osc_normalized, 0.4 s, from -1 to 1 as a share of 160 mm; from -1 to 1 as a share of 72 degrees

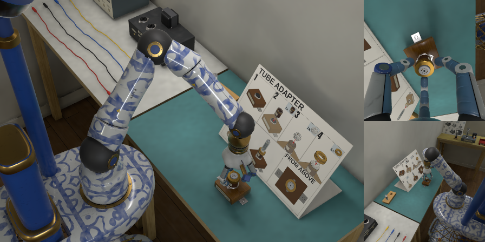R 424 -170 74, 0 2 -100, -65 76 1, 49, tips 0 -32 146, 29 16 147, -28 16 146. Base. Camera -247 -885 1423, 37 55 -75, 84 -55 0

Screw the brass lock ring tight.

[-0.001, 0.001, 0.001, 0.001, -0.008, 0.553, 0.30, 0.000, 0.000, 0.000, 0.000, 0.000, 0.000, 0.000, 0.000, 0.000, 0.000, 0.000, 0.000]
